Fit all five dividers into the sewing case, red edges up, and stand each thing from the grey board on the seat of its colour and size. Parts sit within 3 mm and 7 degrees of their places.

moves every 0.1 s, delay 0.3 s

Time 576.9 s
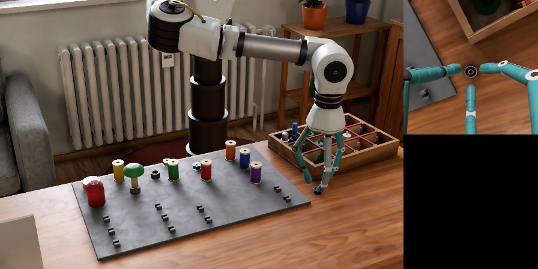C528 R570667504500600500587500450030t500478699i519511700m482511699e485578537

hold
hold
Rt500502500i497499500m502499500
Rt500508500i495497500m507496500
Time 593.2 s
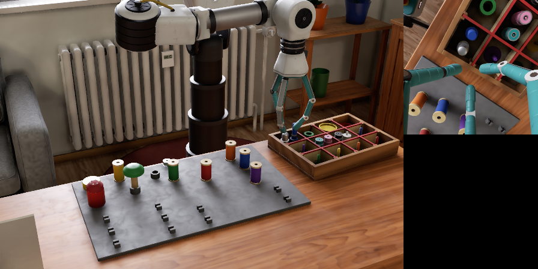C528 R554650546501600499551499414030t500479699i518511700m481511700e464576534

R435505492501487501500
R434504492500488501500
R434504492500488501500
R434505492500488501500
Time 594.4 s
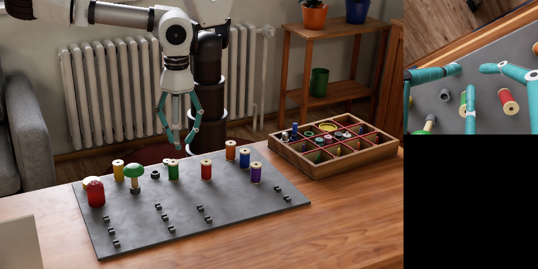C528 R484657536500600500584500445030t500479699i518511700m481511700e398563560

hold
hold
R502508502
R502517502
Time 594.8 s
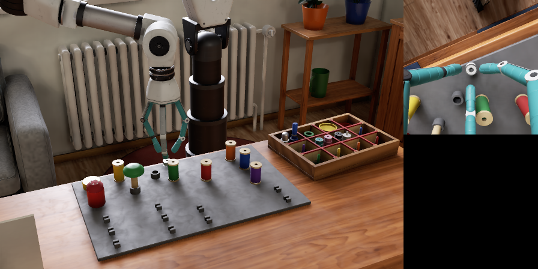C528 R478662535501600500586500450030t500479699i518511700m481511700e395562564

R501521502
R501518503
R501511503
hold
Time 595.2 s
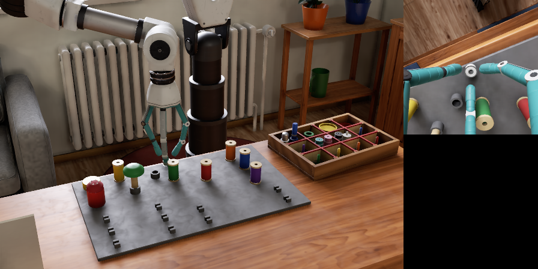C528 R478665535500600500586500450030t500479699i518511700m481511700e395563563

R500502502
hold
hold
Rt500502500i497498500m503499500
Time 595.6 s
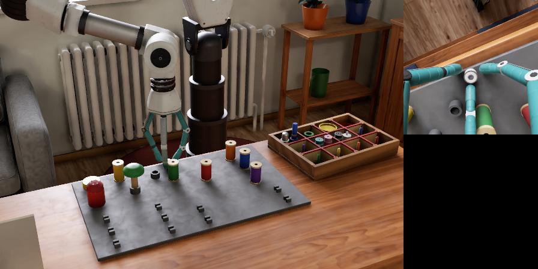C528 R478669535500600500586500449030t500479699i518511700m481511700e396565563

Rt500508500i495497500m505497500
Rt500505500i495497500m505497500
Rt500505500i495497500m505497500
Rt500501500i497498499m502499499
Rt500505498i492495497m507496497
Rt500509497i487493495m512493495
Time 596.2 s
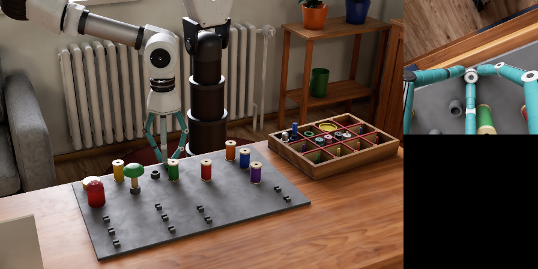C528 R478669535500600500586500450021t500484699i515509700m485509700e396565563

Rt500511496i486492494m514492494
R501499501t500510497m513493495
R502491502
R504480502
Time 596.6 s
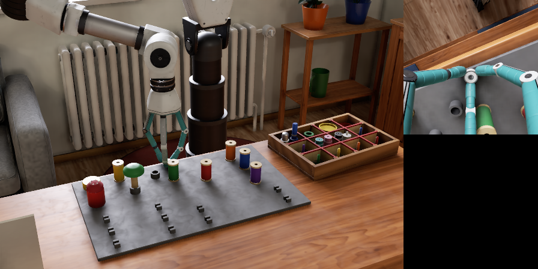C528 R478669535500600500586500450016t500486699i512507700m487507699e396565563

R516469505e505493494
R531464509e514496485
R548469512500499501500
R559477514
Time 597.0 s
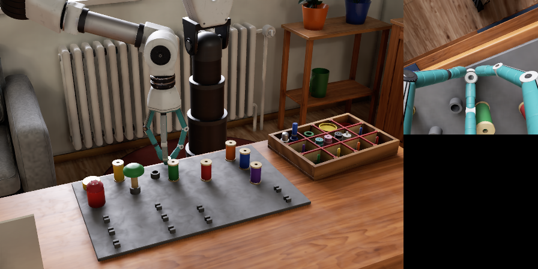C528 R478666535501600500586500450015t500486699i512507699m487507699e396564563

R565485516
R567490517
R567493517e555513469
R567495517e556512473
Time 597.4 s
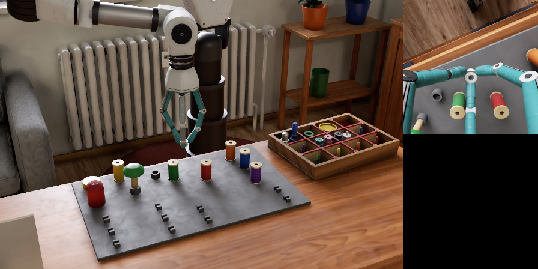C528 R492655538500600500587500450015t500486699i512507699m487507699e405565555

R567495517e558510477
R567495517e558509481
R567494517
R567494516
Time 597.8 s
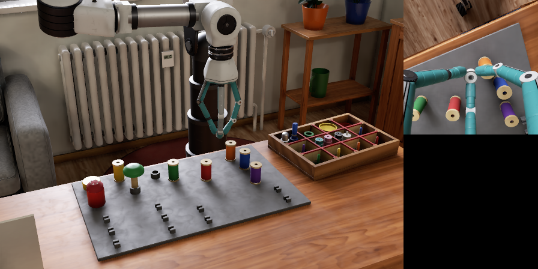C528 R513652542500600500587500450015t500486699i512507699m487507699e427571542

R567494516
R567495517500500499500
R566495517
R566495517e557500503
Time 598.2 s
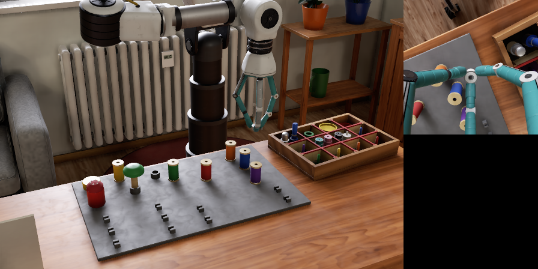C528 R536650547499600500587501450015t500486699i512507699m487507699e451574535

R566495516
R567497516
R567500517
R566505516
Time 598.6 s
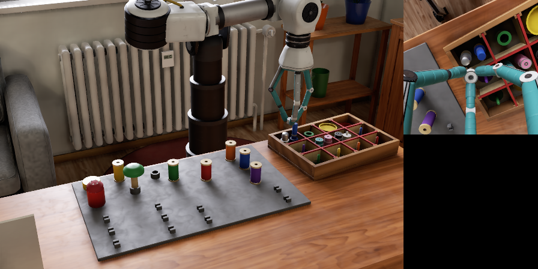C528 R563648553500600500587501450015t500486699i512507699m487507699e476575534

R560513515
R551522513
R534526509i486494495e524511515
R518525506e509510508
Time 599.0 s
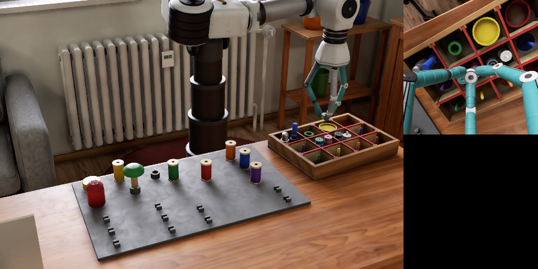C528 R584647557499600500587501450015t500486699i512507699m487507699e499575540

R506516502
R501508502
hold
Rt500509497i487492495
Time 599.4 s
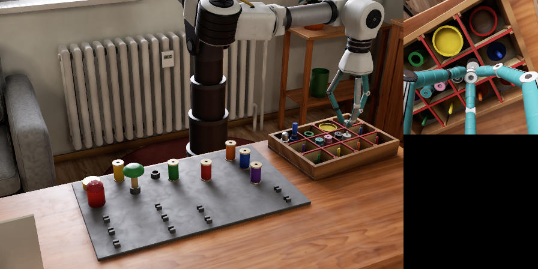C528 R601655561499600500587501450015t500487699i512508699m487507699e512578547

hold
R500501502
R501503502
R501506502
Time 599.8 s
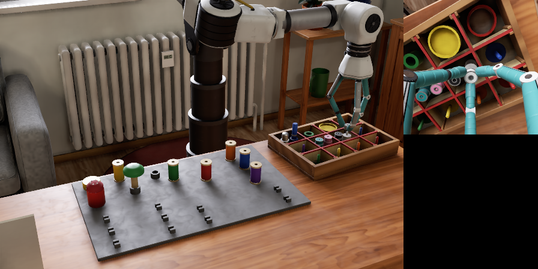C528 R601657561500600500587500450015t500487699i512508699m487507699e512579547

R501507502
R500508501
R500507501
R500507501
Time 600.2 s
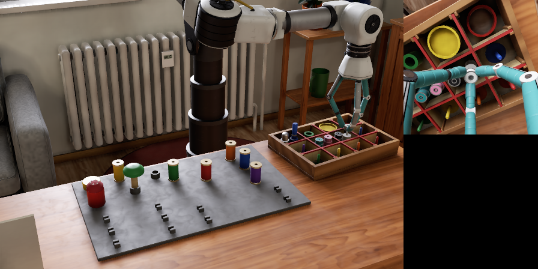C528 R601658561500600500587500450015t500487699i512507699m487507699e512579547

hold
hold
hold
R500501502t500507498i490494496m510495497
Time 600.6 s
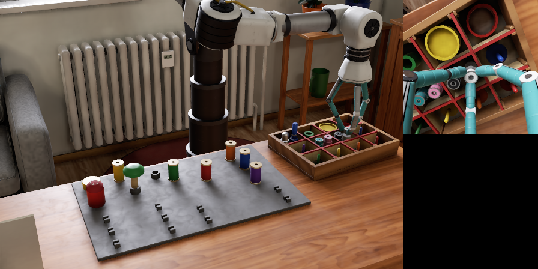C528 R601660561500600500587500450015t500487699i512507699m487507699e512581548

Rt500502499i497498499m503498499
Rt500499500i501500500m499500500
Rt500499500i501501500m499500500
Rt500498500i502501500m499501500
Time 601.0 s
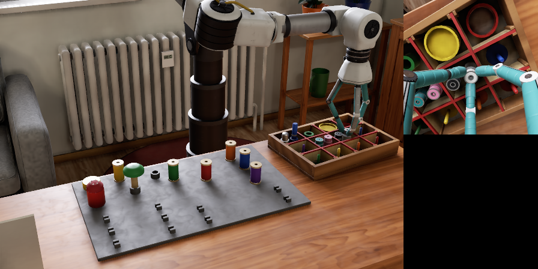C528 R601661561500600500587500450016t500486699i512507699m487508699e512581548

Rt500498500i502501500m499501500
Ri502501500
hold
Ri503502501
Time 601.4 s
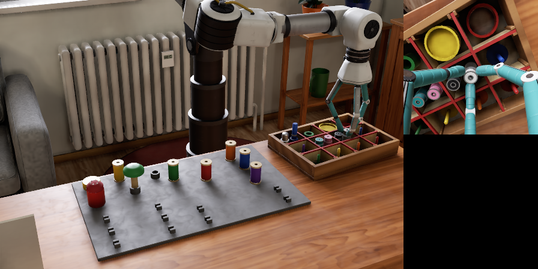C528 R601661561500600500587500450020t500484699i513508699m485508699e512581548

hold
hold
R501491501t500495500i509505501m496503500
R499481501t500493501i512506501m495503500
R488472496500499500500i508504500
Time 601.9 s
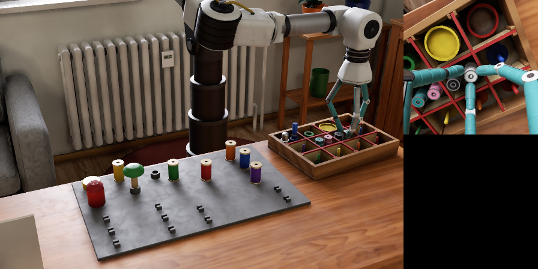C528 R601661561500600500587500450021t500483699i514508699m484509699e512581548

R473470490500498500500t500497500i501500499m498501500
R457476483500497501500i498499500m499501500e453486474
R446485479500496501500i498499500
R441493476500496501500
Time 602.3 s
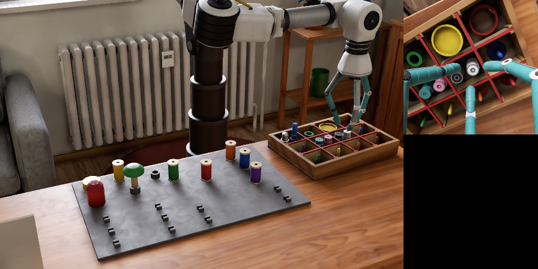C528 R599654560501600500587500451037t500476700i524514700m479512700e511579546

R439497476500496501500
R439498476500496501500
R439499476500496501500
R439499476500496501500e431495493
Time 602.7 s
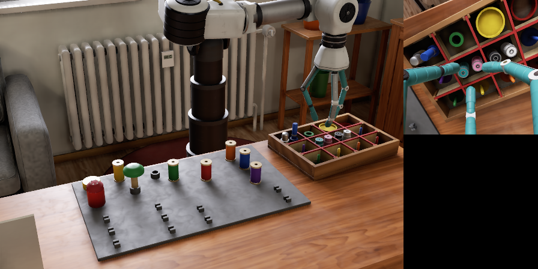C528 R583649553500600500589499454037t500475699i522513700m479512700e494575538

R439499476500496501500e430491496
R439499476500496501500
R440500476500496501500
R443503477500496501500
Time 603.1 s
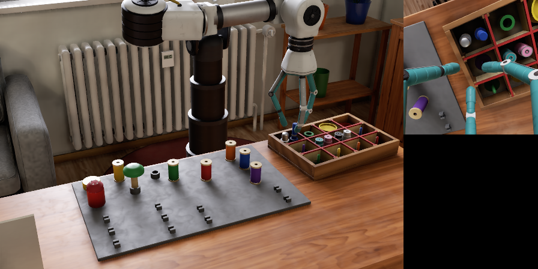C528 R558648543501600499591499459037t500475699i522513700m479512700e471574534

R448507480500497501500
R462512486500498501500
R477515492500498501500
R490512497
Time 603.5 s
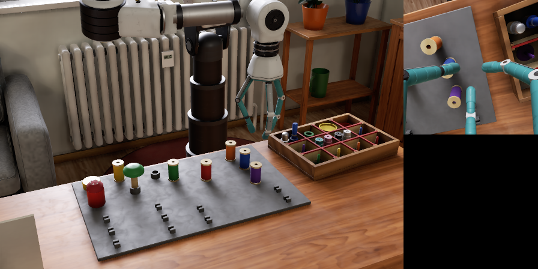C528 R537648534500600500593499464037t500475699i522513700m479512700e449571535

hold
R500502501500500500500
R501500502
hold
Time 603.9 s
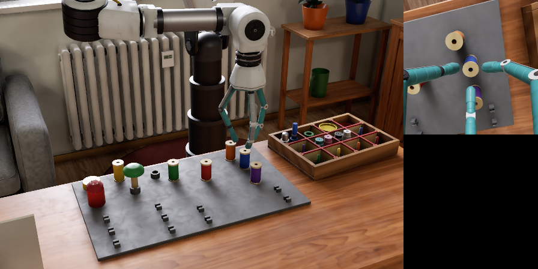C528 R528652531500600500594500466037t500475699i522513700m479512700e439571537

R501501502
R501507502
R501513502
R501518502
R501520502
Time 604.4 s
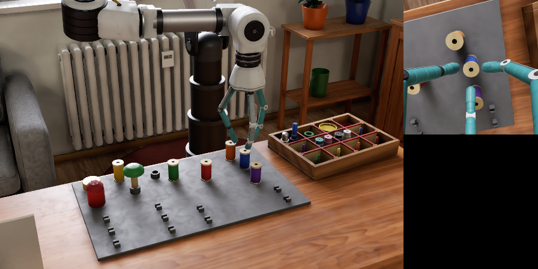C528 R528652531500600500594500466037t500475699i522513700m479512700e438571537

R501518502
R500514502
R501508501
hold
